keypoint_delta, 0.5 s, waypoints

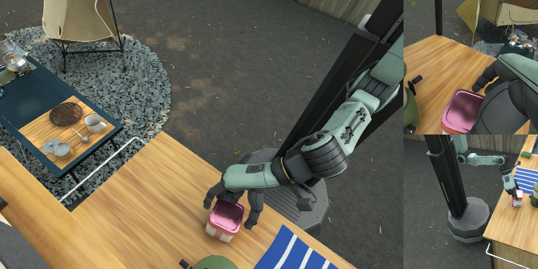R 114 603 193, -18 90 -39, -91 0 42, 61, tips 19 2 149, 19 111 150, 8 53 81, -13 49 72. Camera 1523, 7 82 58, 100 -8 0

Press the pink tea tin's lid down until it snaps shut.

R501480501502500497495500503t500499500i500500500m500499508r500500507
